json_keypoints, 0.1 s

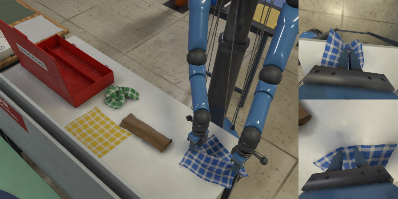R 537 -57 14, 0 0 -100, -83 55 0, 38. L 640 143 80, 6 -3 -100, 89 -46 7, 10. Base. Camera 1490 -23 1305, -66 -20 -72, -31 95 3
{"right": {"points": [536.8, -57.5, 133.7, 561.3, -73.1, 13.7, 512.9, -41.2, 13.7]}, "left": {"points": [633.4, 146.3, 200.2, 653.9, 135.7, 81.5, 626.9, 149.7, 79.5]}, "base": [0.0, 0.0, 0.000]}

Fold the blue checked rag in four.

{"right": {"points": [535.7, -57.9, 131.4, 557.1, -71.5, 11.4, 514.6, -43.5, 11.4]}, "left": {"points": [634.1, 146.2, 199.8, 652.4, 136.8, 80.9, 629.7, 148.6, 79.3]}, "base": [-0.1, 0.1, 0.000]}
